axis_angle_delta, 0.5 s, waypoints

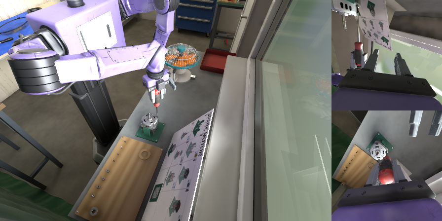R 446 -62 228, 0 0 -100, 48 88 0, 33. L 444 68 174, 80 -60 -6, 60 80 -1, 46. Base. Camera 721 -513 755, -29 58 -76, 89 46 1

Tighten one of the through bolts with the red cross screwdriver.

right position: 0.1 0.1 0.3; rotation: 0.01 0.00 1.00 16.4; gripper: 0.0
left position: 0.1 0.0 0.0
base: 0.0 0.0 0.0
